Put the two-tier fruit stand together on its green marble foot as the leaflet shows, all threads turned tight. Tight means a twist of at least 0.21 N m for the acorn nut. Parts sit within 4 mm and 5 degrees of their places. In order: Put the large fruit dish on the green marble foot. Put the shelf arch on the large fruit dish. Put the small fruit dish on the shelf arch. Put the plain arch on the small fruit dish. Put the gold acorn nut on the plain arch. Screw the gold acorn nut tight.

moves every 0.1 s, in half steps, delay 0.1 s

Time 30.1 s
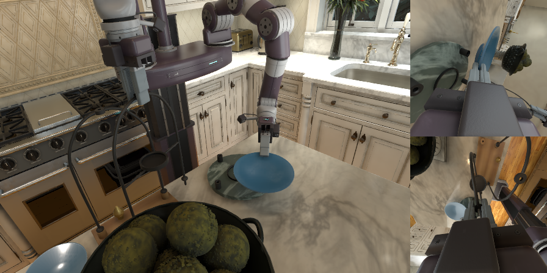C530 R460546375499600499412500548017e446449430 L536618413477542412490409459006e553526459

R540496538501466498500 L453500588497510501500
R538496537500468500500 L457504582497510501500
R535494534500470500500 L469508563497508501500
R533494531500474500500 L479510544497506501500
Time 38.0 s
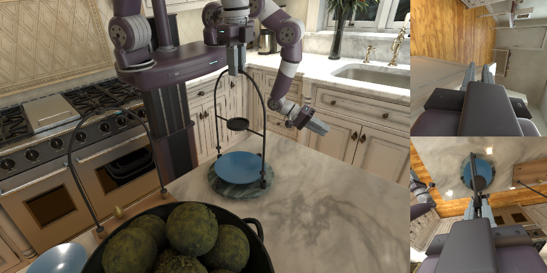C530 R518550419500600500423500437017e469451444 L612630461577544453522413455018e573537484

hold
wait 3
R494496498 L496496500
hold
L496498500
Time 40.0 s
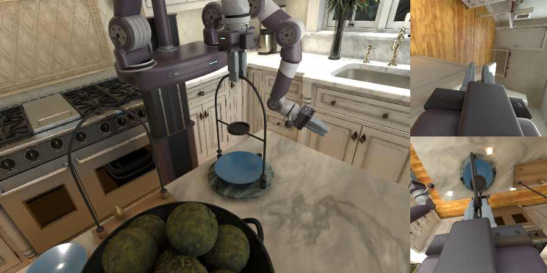C530 R518554419500600500423500437017e471452443 L611630460577544453522413455018e572537484

R496506500
R494506501
R496506502
R497506501
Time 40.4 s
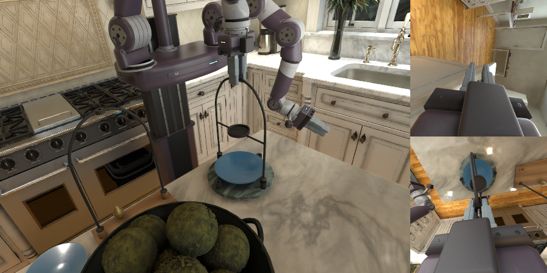C530 R518556419500600500422500437017e472453443 L611630460577544453522413455018e572537484

R497506501
R497504501
R496502502
hold
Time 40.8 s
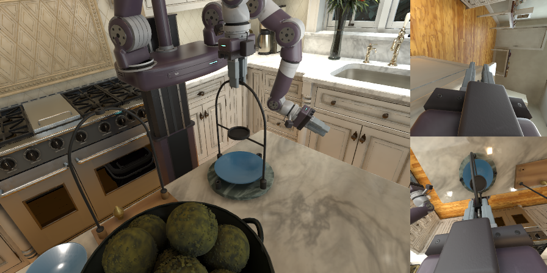C530 R519558419500600500423500437017e473454442 L611630460577544453522413455018e572537484

hold
hold
R496500500500500500525
hold
R497500501
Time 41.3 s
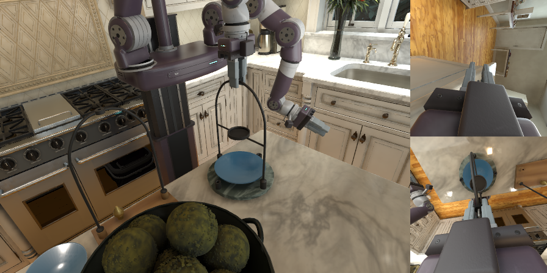C530 R518558419500600500423500437025e473454442 L611630460577544453522413455018e572537484

hold
hold
hold
hold
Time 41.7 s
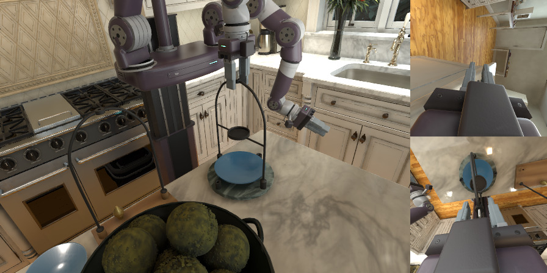C530 R518558419500600500423500437042e473454442 L611630460577544453522413455018e572537484

R497478501499500497500
R497454501498500496500
R497436501496500495500 L497496501
R496428500497500493475
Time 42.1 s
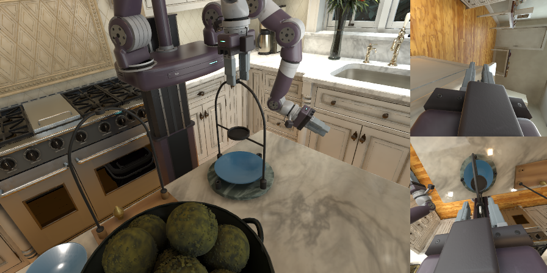C530 R519554419501600499423500437042e470452444 L611630460577544453522413455018e572537484

R488442497498504496500
R474464493499506497500
R450480485500512500500
R429488478500520500500
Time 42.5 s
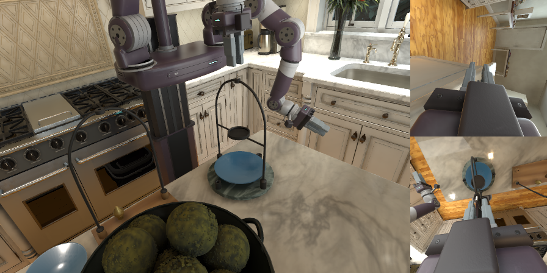C530 R516542418505600497421502438017e462447447 L611630460577544453522413455018e572537484

R406490473498528499500
R394490469498532499500
R389492469500536500500
R392496471500538500500
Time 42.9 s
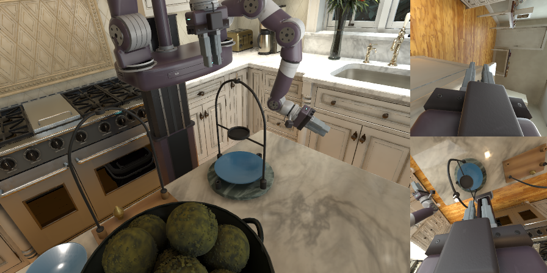C530 R499540412506600496411503454017e450444450 L611630460577544453522413455018e572537484

R399500473497540501500e463490521
R404506476497540501500
R409512482497540501500
R410516485497540501500
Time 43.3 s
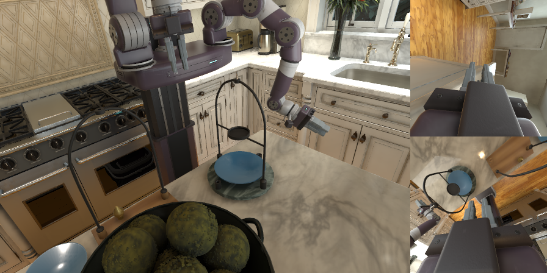C530 R478540406506600494402505480017e442442455 L611630460577543453521413455018e572537484

R415520488496540502500
R417524492496540502500
R421530494496540500500
R422532495496540500500
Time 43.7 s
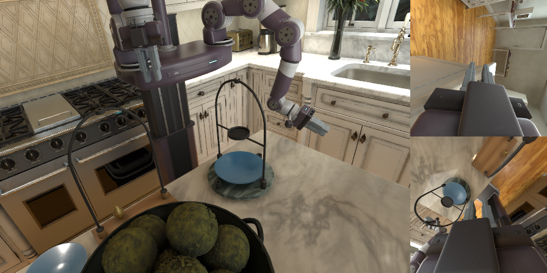C530 R460545403505599491401505509017e439442457 L611630460577544453522413455018e572537484

R426536497494540501500
R426538500494540501500
R428540501494540501500
R428540501494538501500
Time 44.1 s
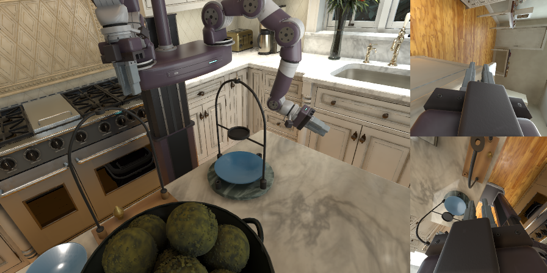C530 R447551402503599487406507533017e438443455 L611630460577544453522413455018e572537484

R429542499493538503500
R429544495492540502500
R433548490489540502500
R435552487487538501500
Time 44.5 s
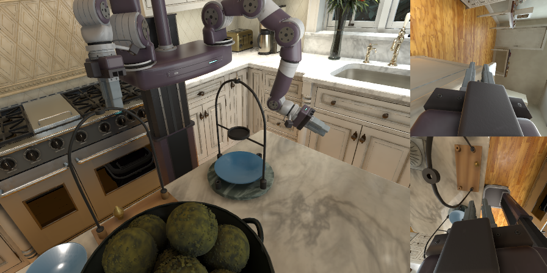C530 R431561401499598482421510560017e436446448 L611630460577544453522413455018e572537484

R439558480484536502500
R438560479482534505500
R450550485484526506500e481550481
R472536489486516503500e481526464
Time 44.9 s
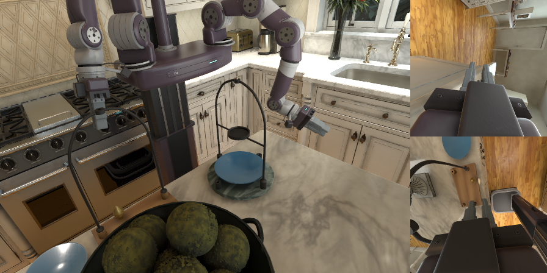C530 R419573397493596474439517578017e432455440 L611630460577544453522414455018e572537484

R483528486488510500500e477516454
R483526486490510501500
R480526487490512501500
R476536482487514501500
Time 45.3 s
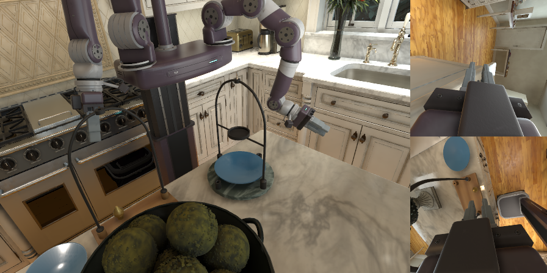C530 R414580394489594467447522582017e428460433 L611630460577544453522413455018e572537484

R466556471479520499500
R458572458474524495500
R455582452472524489500
R455588452470522483500
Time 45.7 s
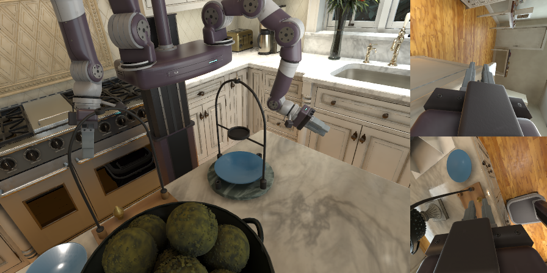C530 R408591387485589457459534585017e421472423 L611630460577544453522413455018e572537484

R457588453471518479500
R457588453473514475500e414610456 Le501500498
R458586454474512474500
R460586455475510472500
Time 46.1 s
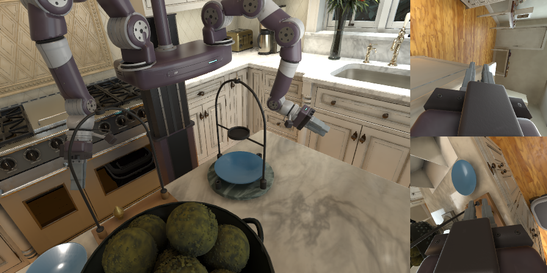C530 R398610376491581442476554580017e405494414 L611630460577544453522414455018e572537484

R461580458477508473500
R467568467481506478500
R476548478485504483500
R489528488490502489500
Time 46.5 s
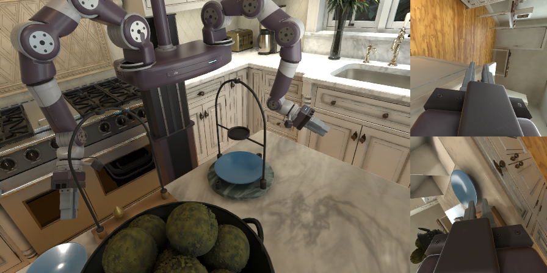C530 R390627366502572431492569572017e393517412 L611630460577544453522414455018e572537484

R495510497
R497502501
hold
hold
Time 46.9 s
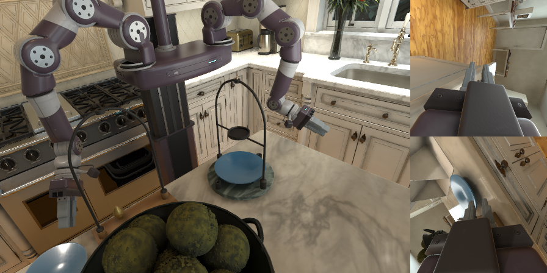C530 R388631365505569428496572569017e390523412 L611630460577544453522413455018e572537484

hold
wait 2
R505498503
hold
hold
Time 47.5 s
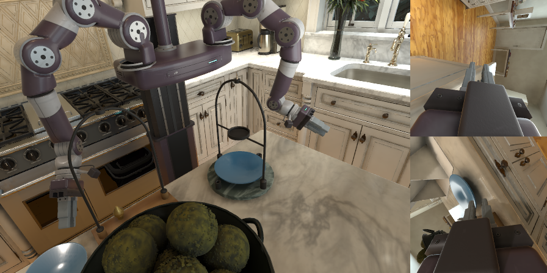C530 R388631365505569428496572569017e390523412 L611630460577544453522413455018e572537484

hold
R502500497493500500500
R503502492487500501500
R505506484479498499500
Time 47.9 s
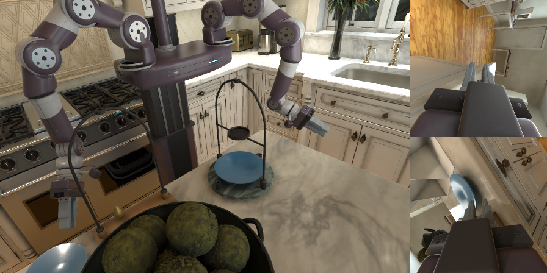C530 R389632364505567426496574567017e391524412 L611630460577544453522413455018e572537484

R507506478472498499500
R509508479471496498500
R507506481472496499500
R506506483479496499500
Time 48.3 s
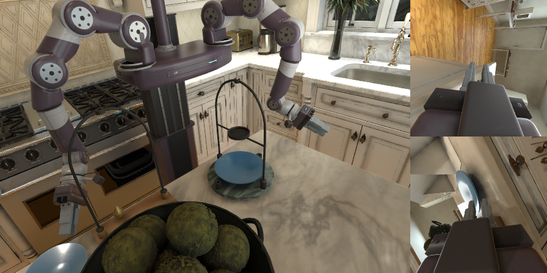C530 R390633359507552415496585552017e390534414 L611630460577544453522414455018e572537484

R505506482486498500500
R505510477
R505514474
R504514476498500499500
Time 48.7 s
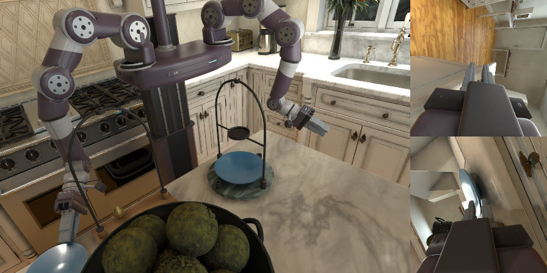C530 R391635355508545411495589545017e392541414 L611630460577544453522413455018e572537484

R503510481
R500504488
hold
hold
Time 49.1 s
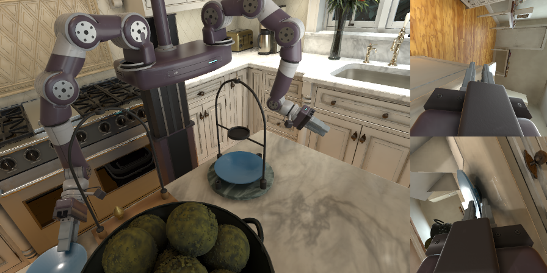C530 R391638350509544411496590544017e394545412 L611630460577544453522414455018e572537484

R501498503500500500483
R501498503
hold
hold
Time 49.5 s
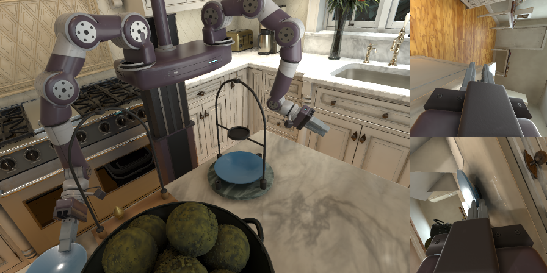C530 R391638350509544411496590544005e394545412 L611630460577544453522414455018e572537484

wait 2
R501478503
R498460506
R490446515500496500500
R482444531497492501500
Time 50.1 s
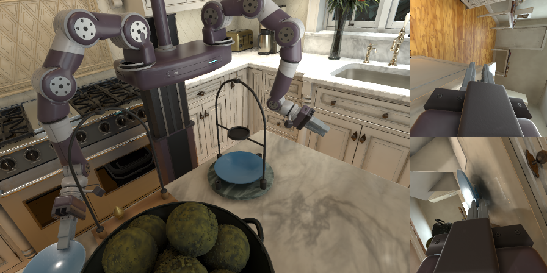C530 R391635350508545411496589545005e394541411 L611630460577544453522414455018e572537484

R475446553497486501500
R470450573498480499500
R470454588498474499500
R476456596498470499500
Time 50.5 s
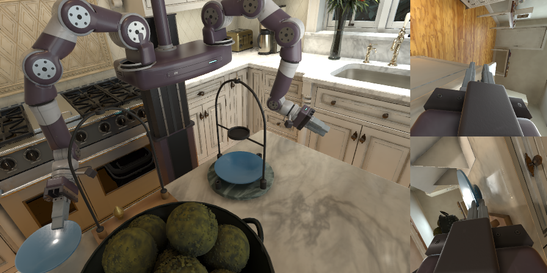C530 R388625359515545412492589545005e384530419 L611630460577544453522413455018e572537484

R488460597498466499500
R497466593498462499500
R509470586498460499500
R519474581498462499500
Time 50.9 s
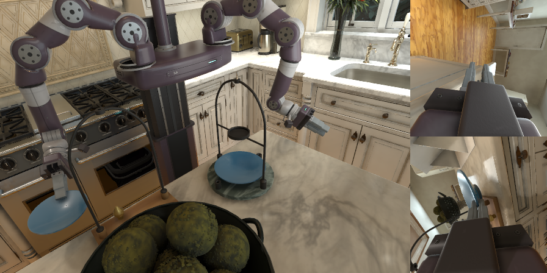C530 R383617378535545418482589542005e373523433 L611630460577543453521413455018e572537484

R529476576498462499500
R538478574498460499500
R549482572498460499500
R557484570498460499500
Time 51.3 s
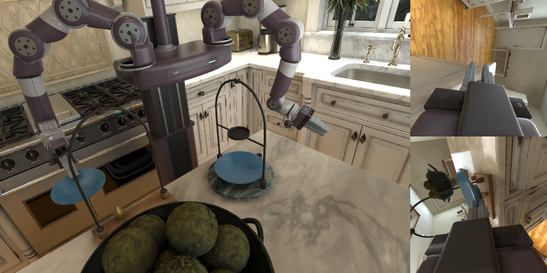C530 R389612397559545433470589534005e370519441 L611630460577544453522413455018e572537484

R570484572499460497500
R582486569499462497500
R591488566498464499500
R599490561500464500500
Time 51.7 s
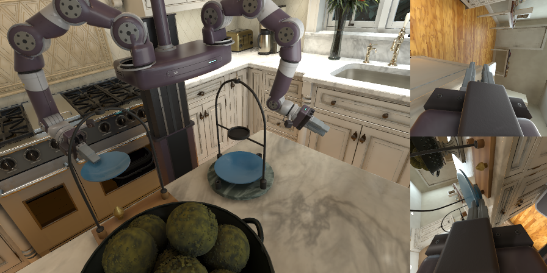C530 R403609412575545452462589524005e370516443 L611630460577544453522413455018e572537484

R604492553501468498500
R603492543501472498500
R592492531498480499500e530500476
R583494518498484499500
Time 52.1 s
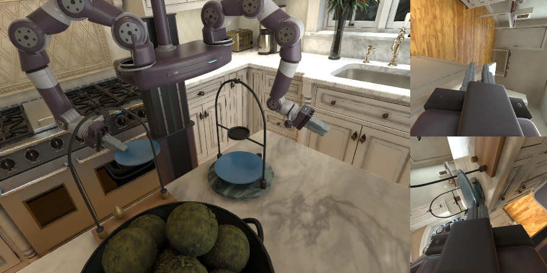C530 R423608422584546470457589516005e373513440 L611630460577544453522413455018e572537484

R584492506501486498500
R589490498501488498500
R592486486500492500500
R593482474498496499500
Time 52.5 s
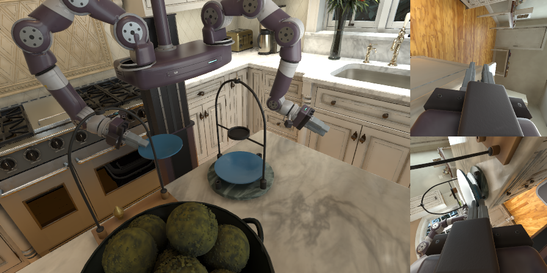C530 R439607424586546478456589512005e381513431 L611630460577544453522413455018e572537484

R592476464499498497500
R590472456
R587464454499502497500
R586458455
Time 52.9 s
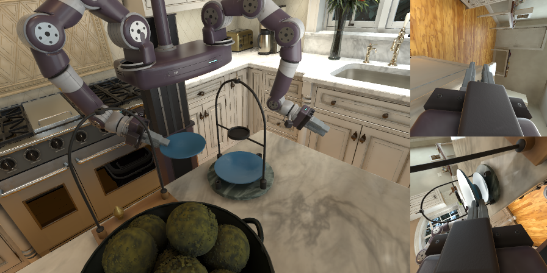C530 R461603416587546481455589511005e399510414 L611630460577544453522414455018e572537484

R582452462
R579448470
R569452485498498499500
R558458499498496499500e581460512
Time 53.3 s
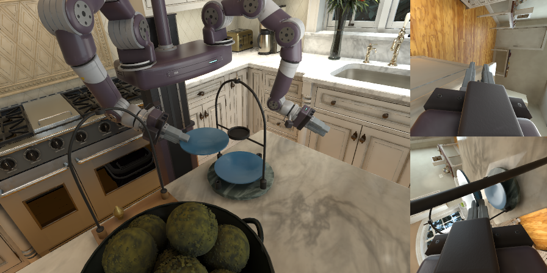C530 R479594407587546480455589511005e425501404 L611630460577544453522414455018e572537484

R551464509499494497500
R550470515499492497500
R549474524499488497500
R549480531499484497500
